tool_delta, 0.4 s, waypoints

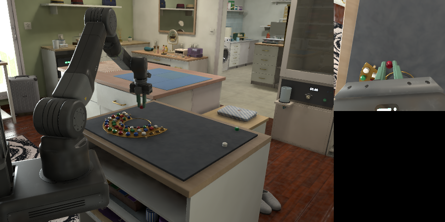R -127 465 1413, 2 100 7, 94 0 -34, 19. Base. Camera 533, 1 33 94, 100 -2 0

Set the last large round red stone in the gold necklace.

R366591492500499503482 B500500500
